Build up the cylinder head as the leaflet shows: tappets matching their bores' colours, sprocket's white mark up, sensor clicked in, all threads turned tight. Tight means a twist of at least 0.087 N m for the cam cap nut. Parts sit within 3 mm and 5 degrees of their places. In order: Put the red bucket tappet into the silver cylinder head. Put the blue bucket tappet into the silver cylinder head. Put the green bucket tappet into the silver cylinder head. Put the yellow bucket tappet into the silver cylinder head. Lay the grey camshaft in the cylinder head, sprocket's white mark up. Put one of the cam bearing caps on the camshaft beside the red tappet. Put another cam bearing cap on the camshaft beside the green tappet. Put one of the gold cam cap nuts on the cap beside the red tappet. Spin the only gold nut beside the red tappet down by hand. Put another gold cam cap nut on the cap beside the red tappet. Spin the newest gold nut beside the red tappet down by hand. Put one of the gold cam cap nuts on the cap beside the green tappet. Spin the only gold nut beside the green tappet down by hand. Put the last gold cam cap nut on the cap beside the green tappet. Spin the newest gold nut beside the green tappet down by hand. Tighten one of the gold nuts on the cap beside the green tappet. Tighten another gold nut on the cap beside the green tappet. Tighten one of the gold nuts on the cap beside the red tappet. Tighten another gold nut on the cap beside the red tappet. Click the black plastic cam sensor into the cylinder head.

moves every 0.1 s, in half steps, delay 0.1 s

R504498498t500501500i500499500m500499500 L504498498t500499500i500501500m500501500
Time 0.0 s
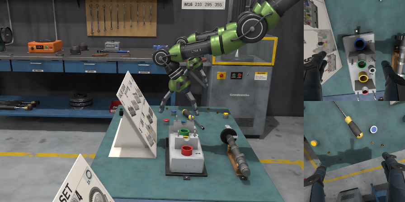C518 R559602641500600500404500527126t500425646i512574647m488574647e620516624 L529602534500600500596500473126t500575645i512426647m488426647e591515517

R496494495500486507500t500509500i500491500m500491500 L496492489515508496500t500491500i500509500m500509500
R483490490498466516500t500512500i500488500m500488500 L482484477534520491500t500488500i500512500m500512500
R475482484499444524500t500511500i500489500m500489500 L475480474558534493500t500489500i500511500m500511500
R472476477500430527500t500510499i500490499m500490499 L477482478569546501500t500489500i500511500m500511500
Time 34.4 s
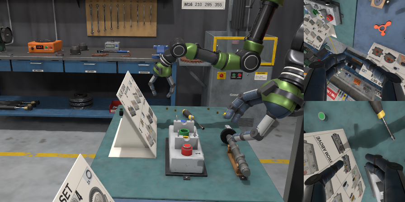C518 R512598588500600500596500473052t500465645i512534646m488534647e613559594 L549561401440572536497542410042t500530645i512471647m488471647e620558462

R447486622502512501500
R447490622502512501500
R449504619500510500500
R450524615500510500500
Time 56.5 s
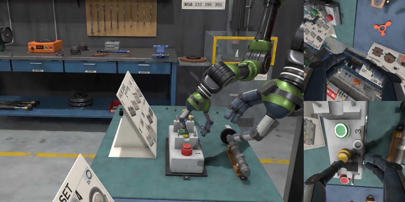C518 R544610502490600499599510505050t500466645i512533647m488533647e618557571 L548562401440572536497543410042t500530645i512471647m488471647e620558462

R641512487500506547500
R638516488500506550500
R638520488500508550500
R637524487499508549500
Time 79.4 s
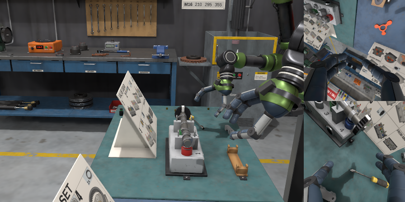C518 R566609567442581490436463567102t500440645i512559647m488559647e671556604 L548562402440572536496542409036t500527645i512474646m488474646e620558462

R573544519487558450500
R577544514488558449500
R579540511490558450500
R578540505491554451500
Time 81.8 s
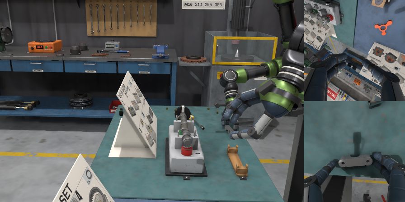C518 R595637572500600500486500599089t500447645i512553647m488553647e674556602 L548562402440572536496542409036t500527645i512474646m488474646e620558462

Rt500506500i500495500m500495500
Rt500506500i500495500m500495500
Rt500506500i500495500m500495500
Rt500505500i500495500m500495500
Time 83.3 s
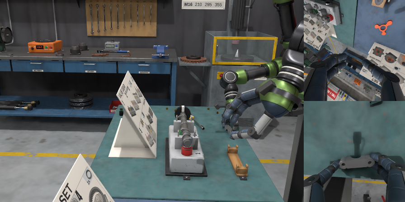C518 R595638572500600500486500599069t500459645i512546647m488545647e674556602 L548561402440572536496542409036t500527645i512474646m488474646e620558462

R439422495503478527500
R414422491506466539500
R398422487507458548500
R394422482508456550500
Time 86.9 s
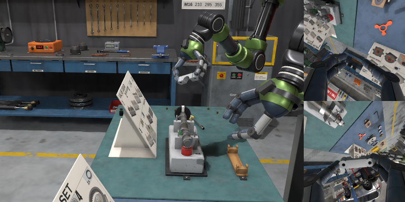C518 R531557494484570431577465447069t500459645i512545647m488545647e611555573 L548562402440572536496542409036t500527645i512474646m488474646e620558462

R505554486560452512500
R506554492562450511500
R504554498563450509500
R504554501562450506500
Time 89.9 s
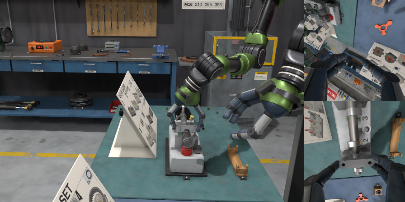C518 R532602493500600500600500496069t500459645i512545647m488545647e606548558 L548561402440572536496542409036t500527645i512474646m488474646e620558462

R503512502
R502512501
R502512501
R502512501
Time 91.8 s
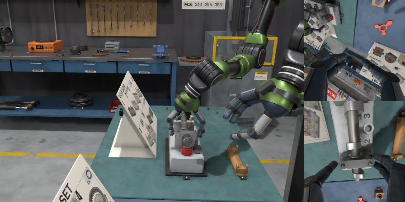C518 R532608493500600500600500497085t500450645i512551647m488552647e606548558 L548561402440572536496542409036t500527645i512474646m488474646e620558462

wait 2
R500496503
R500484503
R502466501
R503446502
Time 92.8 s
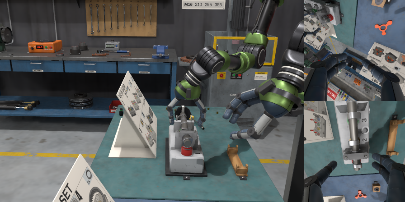C518 R532595494500600500600500497084t500449645i512550647m488550647e606548559 L548561402440572536496542409036t500527645i512474646m488474646e620558462

hold
hold
hold
hold
B505494500
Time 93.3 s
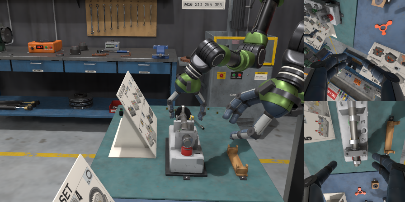C518 R532591493500600500600500497084t500449645i512550647m488550647e606547558 L548562402440572536496542409036t500527645i512474646m488474646e620558462

B513483500
B523470501
B529461501
R495500514 B533455501
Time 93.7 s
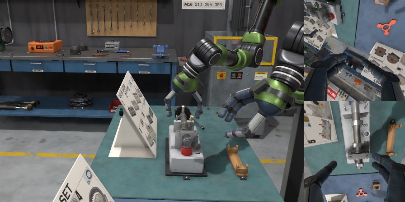C518 R528590498499600501600501497084t500449645i512550647m488550647e601547565 L544562407440571536496543410036t500527645i512474646m488474646e615558469

B533456500
B529462500
B521472500
B512485501
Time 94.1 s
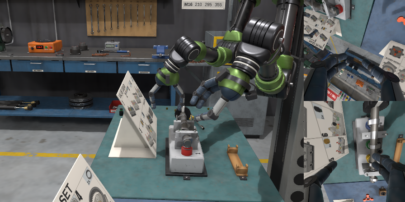C518 R514591520500600500600500497084t500449645i512550647m488550647e589547583 L530561429440572535497541409036t500527645i512474646m488474646e603558487

hold
hold
hold
hold
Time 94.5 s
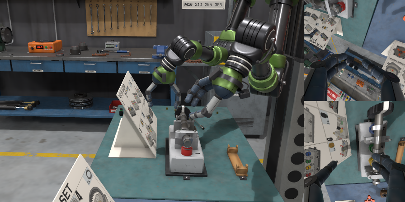C518 R513590522500600500600500497084t500449645i512550647m488550647e586547586 L529561431440572535497542409036t500527645i512474646m488474646e600558491

hold
hold
hold
hold
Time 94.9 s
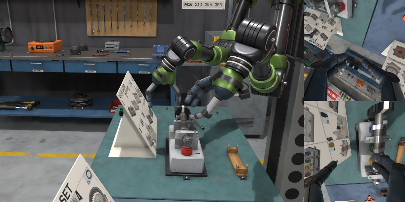C518 R512591522500600500600500497084t500449645i512550647m488550647e586547586 L528561431440572535497542409036t500527645i512474646m488474646e600558491

hold
hold
hold
R500492503t500499500
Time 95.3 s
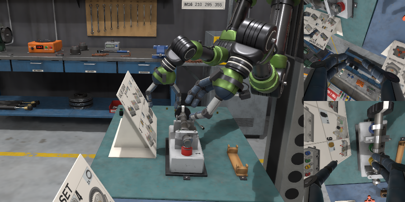C518 R512590521500600500600500497084t500449645i512550647m488550647e586547586 L529562430440572535497542409036t500527645i512474646m488474646e600558491

R497462500496504499500t500491500i500509500m500509500
R490428497487512500500
R471412489470528500500t500492500
R452416484453544500500
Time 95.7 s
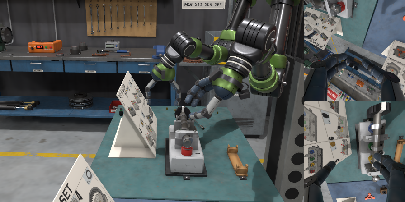C518 R511585521500600498600500495096t500443645i512556647m488556647e585547586 L528561431440572535497542409036t500527645i512474646m488474646e600558491

R436424482443554500500
R428426487438558499500
R424426491437558498500
R420424498435558497500
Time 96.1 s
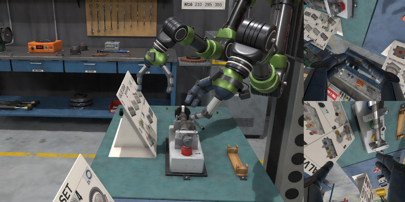C518 R501571517495595468594494467102t500440645i512559647m488559647e580545587 L528562431440572535497542409036t500527645i512474646m488474646e600558491

R418424507436558495500
R416422513436560495500
R415422524436560495500
R413422533438560494500
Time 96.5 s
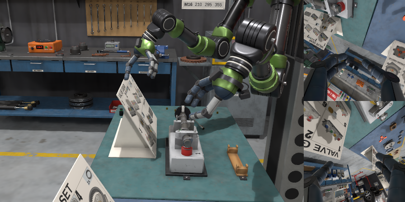C518 R486558517481576438577473442102t500440645i512559647m488559647e574543590 L528561431440572535497542409036t500527645i512474646m488474646e600558491

R414424543438558494500
R414426553436558492500
R414432563437558491500
R415436571436558490500
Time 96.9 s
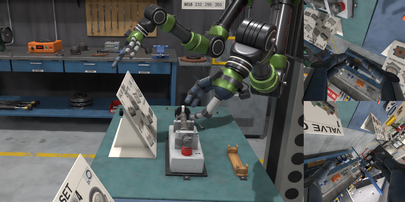C518 R470544522458551425552446434102t500440645i512559647m488559647e570542594 L528562431440572535497542409036t500527645i512474646m488474646e600558491

R418442581437558488500
R421450591438558486500
R425458601438558486500
R428468608439558485500
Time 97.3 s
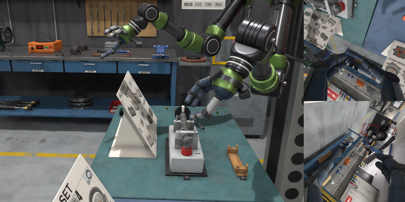C518 R454533536435527429525419447102t500440645i512559647m488559647e566542600 L528562431440572535497542409036t500527645i512474646m488474646e600558491

R433480615437558484500
R437488620439558482500
R445502626440560480500
R451514630439560478500
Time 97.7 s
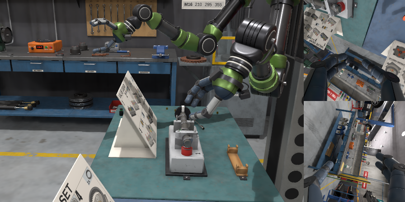C518 R441529555415511449502403476102t500440645i512559647m488559647e563542606 L528561431440572535497542409036t500527645i512474646m488474646e600558491

R458528631439558478500
R464540633441558476500
R473550631443558476500
R480560632445558474500
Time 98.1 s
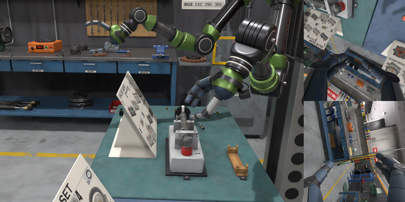C518 R432533578403511478486402514102t500440645i512559647m488559647e562542612 L528561431440572535497542409036t500527645i512474646m488474646e600558491

R491568627445556474500
R500576624445556474500
R509584619447556474500
R516590613449556472500
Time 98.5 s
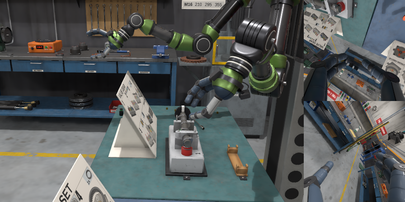C518 R429545601403524506482416551102t500440645i512559647m488559647e562543618 L528562431440572535497542409036t500527645i512474646m488474646e600558491

R523594607449556472500
R530598601449556472500
R538602597450556470500
R545606590450556470500
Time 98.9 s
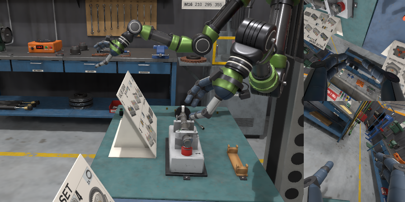C518 R432562621415545527493439579102t500440645i512559647m488559647e563544623 L528561431440572535497542409036t500527645i512474646m488474646e600558491

R553606584451556469500
R559608578451558469500
R565608570451558469500
R572610563451560469500
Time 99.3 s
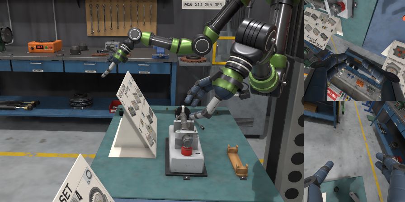C518 R441581636437569535513465593102t500440645i512559647m488559647e565545628 L528561431440572535497542409036t500527645i512474646m488474646e600558491

R577608554451560469500
R583608546451562466500
R584606537451562466500
R586602531451562466500
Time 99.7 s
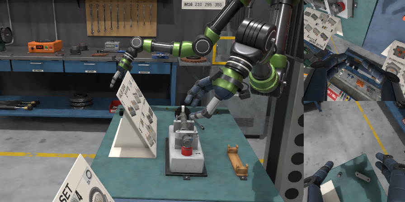C518 R454602646465589529543487589102t500440645i512559647m488559647e567547633 L528561431440572535497542409036t500527645i512474646m488474646e600558491

R585596523452560467500
R581590515455558470500
R564584508465544477500
R546574504477530483500
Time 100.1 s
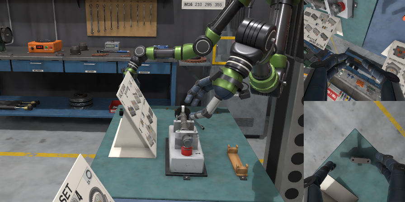C518 R469619650492599509572499570102t500440645i512559647m488559647e569547637 L528561431440572535497542409036t500527645i512474646m488474646e600558491

R525550503489516492500
hold
hold
hold
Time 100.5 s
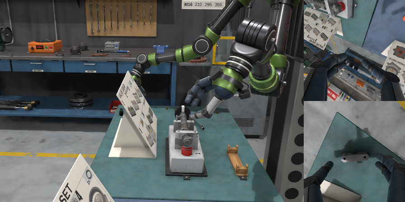C518 R475630650500600499581500559102t500440645i512559647m488559647e569547639 L528561431440572535497542409036t500527645i512474646m488474646e600558491

hold
R501518498502498501500t500505500i500495500m500495500
R502536497
R502546497500498500500t500505500i500495500
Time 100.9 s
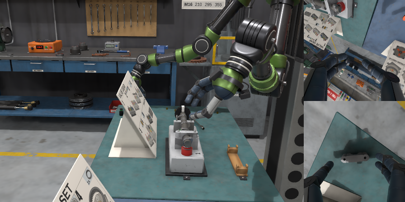C518 R475631650500600500580500559098t500442645i512557647m488557647e568547639 L528561431440572535497542409036t500527645i512474646m488474646e600558491

R501540498500498500500t500506500i500495500m500495500
R502524501t500506500i500495500m500495500
R502510501t500506500i500495500m500495500
Rt500506500i500495500m500495500
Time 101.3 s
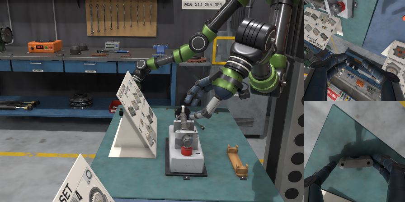C518 R475638650500600500580500560085t500449645i512551647m488551647e564543640 L528561431440572535497542409036t500527645i512474646m488474646e600558491

Rt500506500i500495500m500495500
Rt500505500i500495500m500495500
Rt500505500i500495500m500495500
Rt500501500i500495500m500495500
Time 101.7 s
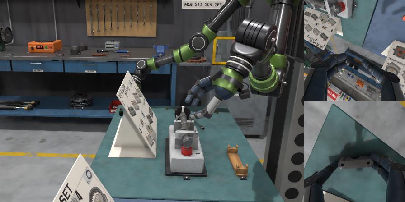C518 R475638650500600500580500560075t500454645i512546647m488546647e564543640 L528561431440572535497542409036t500527645i512474646m488474646e600558491

Ri500499500m500501500
Rt500507500i500496500m500496500
Rt500514499i500491500m500491500
Rt500519498i500487499m500486499
hold
Rt500518498i500485499m500485499
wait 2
R488462499505492506500
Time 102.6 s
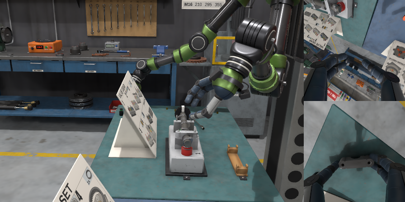C518 R475638650500600500580500560070t500458645i512544647m488545647e564543640 L528561431440572535497542409036t500527645i512474646m488474646e600558491

R472424497513482512500
R445392494526466522500
R427384488536452529500
R413380480544444535500
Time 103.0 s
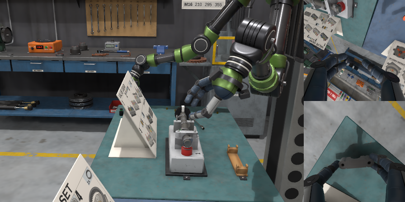C518 R470628649493600507574500567070t500458645i512544647m488545647e567546638 L528561431440572535497542409036t500527645i512474646m488474646e600558491

R411378472545442536500
R415376464547442537500
R421376459547444537500
R428374452548446536500
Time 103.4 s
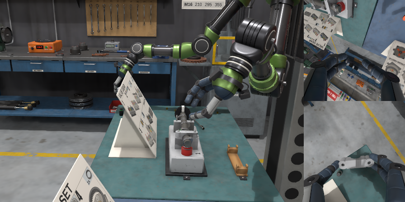C518 R454607645467591526547492588070t500458645i512544647m488545647e566546633 L528562431440572535497542409036t500527645i512474646m488474646e600558491

R433374446547448534500
R441374439547448534500
R447374434547448534500
R455374427547450534500
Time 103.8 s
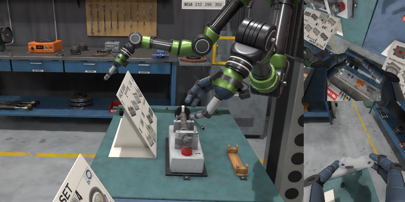C518 R441585636439571534521473594070t500458645i512544647m488545647e565545629 L528561431440572535497542409036t500527645i512474646m488474646e600558491

R461374421547452534500
R470376416548452533500
R479378410548452533500
R488382404549452531500
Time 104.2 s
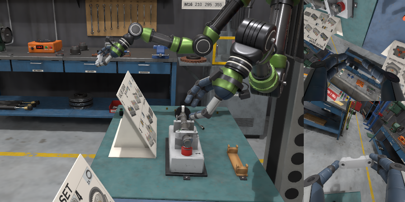C518 R433562622417547529501449586069t500458645i512544647m488545647e564545624 L528562431440572535497542409036t500527645i512474646m488474646e600558491

R496386400551454532500
R504392396551454532500
R514398391552452534500
R523404385553452532500
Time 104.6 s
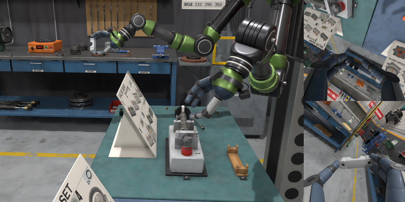C518 R431542604404522514492425565069t500458645i512544647m488545647e564545618 L528562431440572535497542409036t500527645i512474646m488474646e600558491

R532412382556452532500
R540420378556452532500
R549430377559450531500
R557444373560450530500
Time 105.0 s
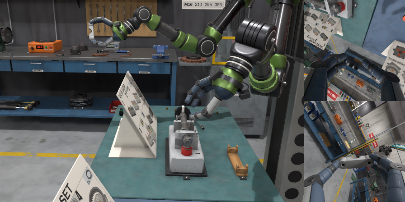C518 R435525583401503489494406534069t500458645i512544647m488545647e566545613 L528561431440572535497542409036t500527645i512474646m488474646e600558491

R565458372563450529500
R574478373566448529500
R580492375568448525500
R586510380569448524500
